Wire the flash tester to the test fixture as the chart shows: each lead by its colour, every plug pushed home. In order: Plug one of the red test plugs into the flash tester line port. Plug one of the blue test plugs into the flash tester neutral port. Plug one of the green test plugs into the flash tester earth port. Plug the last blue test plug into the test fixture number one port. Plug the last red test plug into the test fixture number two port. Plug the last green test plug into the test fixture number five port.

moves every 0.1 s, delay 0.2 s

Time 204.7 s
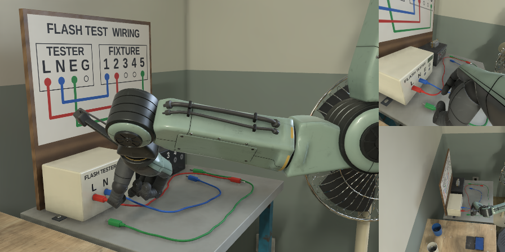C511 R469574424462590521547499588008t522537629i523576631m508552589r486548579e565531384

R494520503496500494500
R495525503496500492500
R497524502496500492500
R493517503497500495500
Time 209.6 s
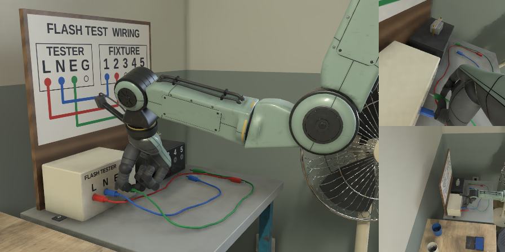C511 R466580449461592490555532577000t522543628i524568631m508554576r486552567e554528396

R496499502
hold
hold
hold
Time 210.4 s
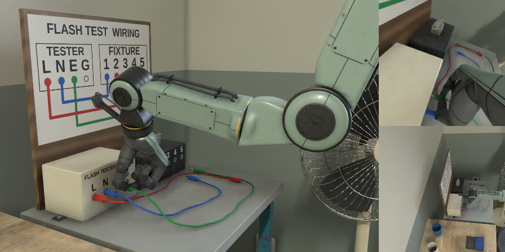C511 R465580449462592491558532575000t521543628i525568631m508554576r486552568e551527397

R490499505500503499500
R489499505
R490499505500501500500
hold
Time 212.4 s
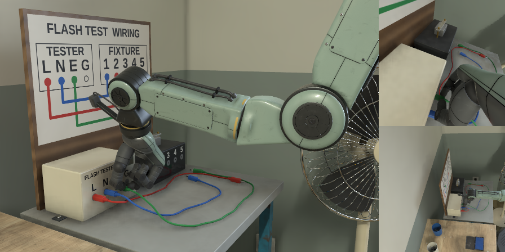C511 R463579450461592490555532577001t521542629i524569632m508554575r486552567e551526398

Rt500493500i499507499m500499507r500499506
Rt501497501i500503500m500500507r500499506
Rt501501500m499500507r500499506
Ri500499500m499500507r500499506
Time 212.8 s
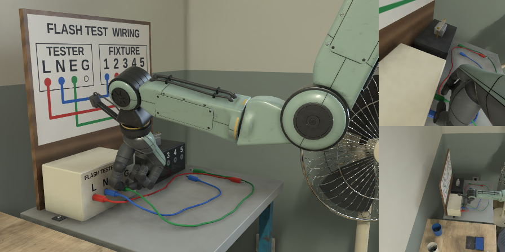C511 R463579450461592490555532577009t521536629i523576631m508553579r486551571e551527398

Rr500498505
Rr500499503
Rm500500502
R501498501
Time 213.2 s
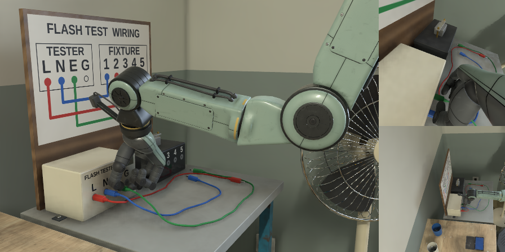C511 R463579450461592490555532577008t522537629i524576631m508552588r486549578e551527398

R505490502
R511481505
R523481512503501500500
R534487519506502499500
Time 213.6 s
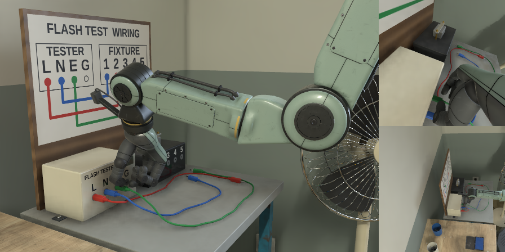C511 R465576451461591490555532577008t522537629i524576631m508552590r486548580e552527398

R538493525508503499500
R537498529509503499500
R535502532509503498500
R534503533510504498500
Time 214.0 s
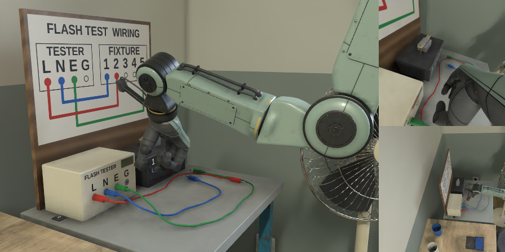C511 R479571461461592500558524578008t522537629i524576631m508552590r486548580e560529396

R533504534510504499500
R533504534510504499500
R533504534510504498500
R531504533509504498500
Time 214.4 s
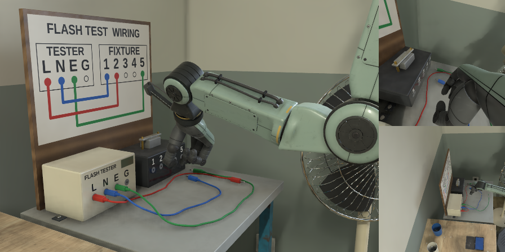C511 R494572476463592514562512577008t522537629i524576631m508552590r486548580e569531394

R525503526508503498500
R517502518506502499500
R509501510
R503501503
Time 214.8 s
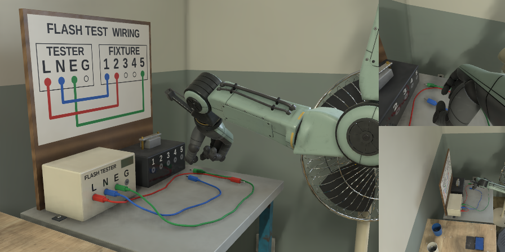C511 R507573489467590527565502576008t522537629i524576631m508552590r486548580e574532393

hold
hold
R496508503498501497500
R492516506496501494500
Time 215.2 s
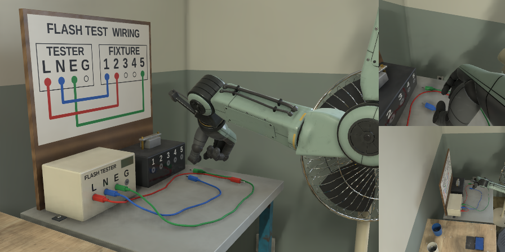C511 R508574491467590528566501575008t522537629i524576631m508552590r486548580e575532393

R489520509495500493500
R489522508494500493500
R494519505495500495500
R498515502
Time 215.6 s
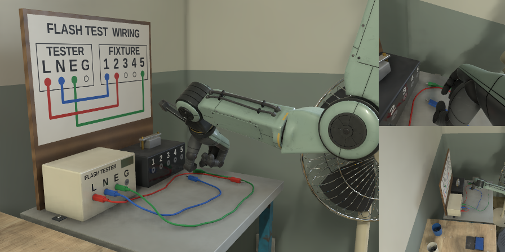C511 R505581493475594523567500575008t522537629i524576631m508552590r486548580e569531398

R500513500
R501511499
R500507499
hold
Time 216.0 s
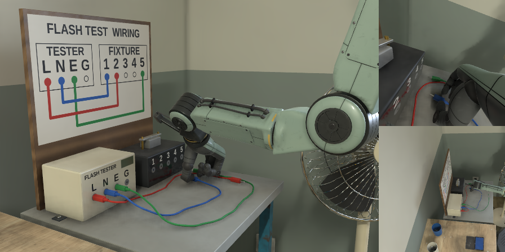C511 R504588494478596520567500575008t522537629i524576631m508552590r486548580e565530401

R500500500
Rt500501500i500498500
Rt500504500i501495500
hold
Ri501495500
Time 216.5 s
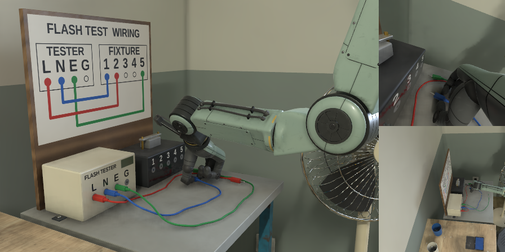C511 R504590494478596520566500575008t522537629i524576631m508552590r486548580e565530401

Rt500502500i500495500
Rt500502500i500495500
Rt500499500i500499499
Rt500501499i500498498m500500498r500500499
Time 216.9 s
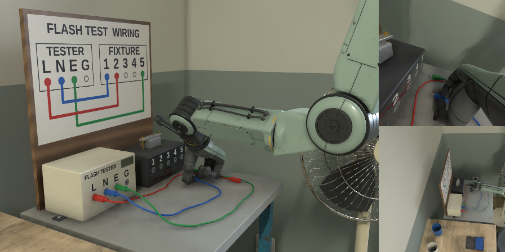C511 R504590494478596520566500575001t522541629i525570631m508552590r486548580e565530401

Rt500504498i501496497m500499496r500500496
Rt501505497
Rt501506498i501495498m500500496r500500496
Rm500500496r500500497
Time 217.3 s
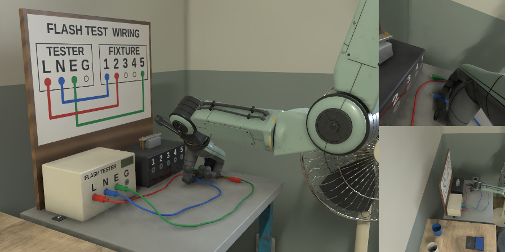C511 R504590494478596520566500575000t522541628i525568630m508552588r486549578e565530401

Ri501495498m500500496r500500497
Ri501494498m500500496r500501497
Rm500500496r500501497
R500499500t501506497i501493497m500500496r500501497
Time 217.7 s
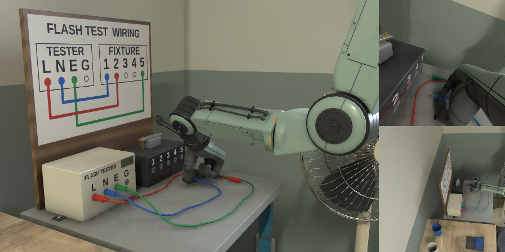C511 R504590494478596520566500575000t522542628i525568630m508552583r486549573e565530401

R500494500t501510495i501490495m500501497r500501497
R500486500500499500500
R498475498500498500500t501511495i502489494m500502498r500501498
R494468493500496500500r500501499
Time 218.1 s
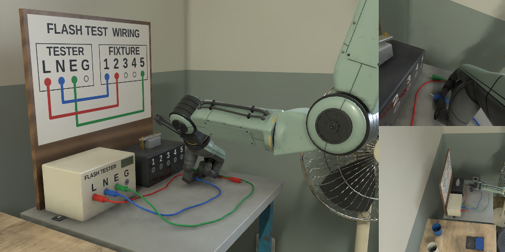C511 R504588494478595520566500575000t522542628i525567631m508553577r486550569e565530401

R481476481500495499500r500501499
R470490470499494499500
R467498468499495500500
R471502473500496500500
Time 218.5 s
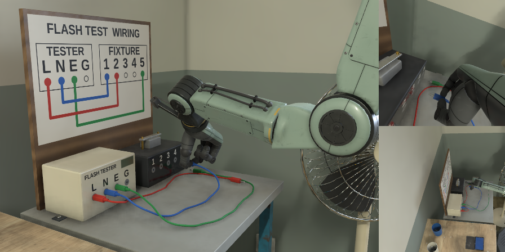C511 R500577490477596519562500578000t522542628i525567631m508554576r486551568e565530400

R479506486
R488509498499499500500
R494506503
hold
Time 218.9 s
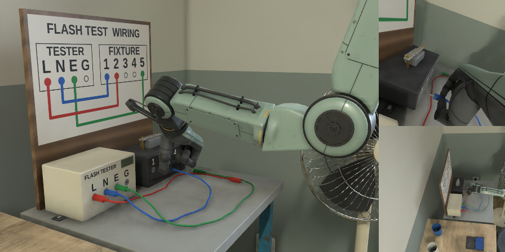C511 R488578479477596518558499582000t522542628i525567631m508554576r486552567e561529398

R500501500
hold
hold
R498500502
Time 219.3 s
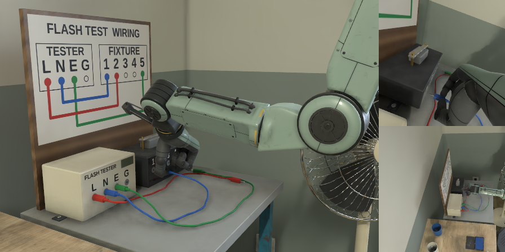C511 R486580480477596516557500582000t522542628i525567631m508554576r486552567e560529399

R496500504
R495499504
R495499503
R495500502500502500500
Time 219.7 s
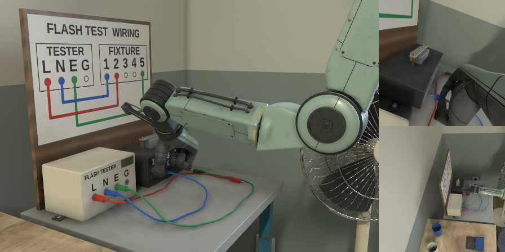C511 R485580480477596516557500582000t522542628i525567631m508554576r486552567e559528400

R495500502500503500500
hold
hold
hold
